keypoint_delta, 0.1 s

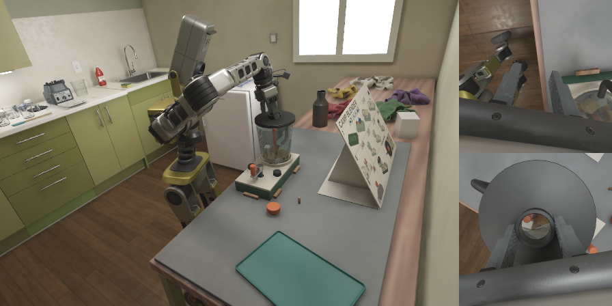R 132 369 976, 24 97 4, 17 0 -99, 49. L 131 460 1223, 0 100 0, 57 0 -82, 39. Base. Camera 1589, -5 47 88, 99 12 0

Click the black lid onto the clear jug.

R501507517502500492499500512 L500500500 B500500500
